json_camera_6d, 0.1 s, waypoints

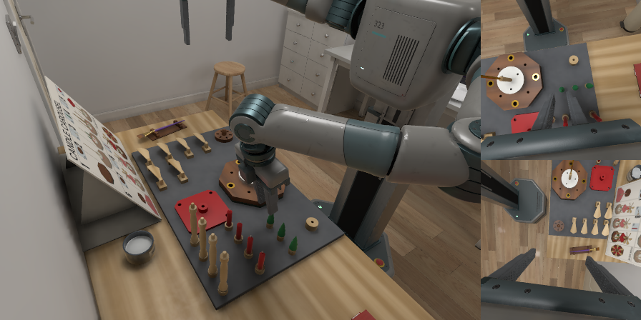R -99 -379 915, -5 78 62, -88 25 -40, 128. L 65 104 707, 16 68 72, 53 55 -64, 30. Base. Camera 622, 6 -78 -62
{"right": {"position": [-0.099, -0.379, 0.915], "rotation": [0.468, 0.568, -0.677, -0.882, 0.253, -0.398], "gripper": 0.128}, "left": {"position": [0.065, 0.104, 0.707], "rotation": [0.833, -0.482, 0.271, 0.530, 0.554, -0.642], "gripper": 0.030}, "base": [0.000, 0.000, 0.000]}

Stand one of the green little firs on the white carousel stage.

{"right": {"position": [-0.099, -0.379, 0.916], "rotation": [0.468, 0.568, -0.677, -0.882, 0.253, -0.398], "gripper": 0.128}, "left": {"position": [0.066, 0.116, 0.713], "rotation": [0.834, -0.478, 0.275, 0.529, 0.553, -0.644], "gripper": 0.030}, "base": [0.000, 0.000, 0.000]}
